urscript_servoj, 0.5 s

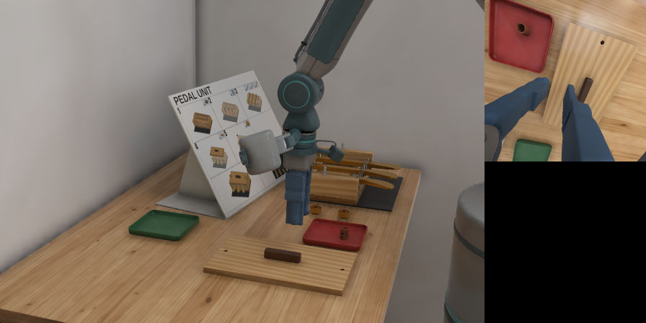R joints -96 35 119 2 26 0, -19 466 81, -2 0 -100, -100 -6 2, 29. Torso joints 253. Base. Camera -1160 123 561, 89 35 -30, 38 -93 2
servoj([-1.6688, 0.6099, 2.0757, 0.0381, 0.4538, 0.0049])
rq_move(172)
set_torso([0.253])
set_base([0.000, 0.000, 0.0000])

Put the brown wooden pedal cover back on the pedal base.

servoj([-1.8121, 0.6536, 2.0334, -0.0151, 0.4527, 0.1973])
set_base([0.000, 0.000, 0.0001])
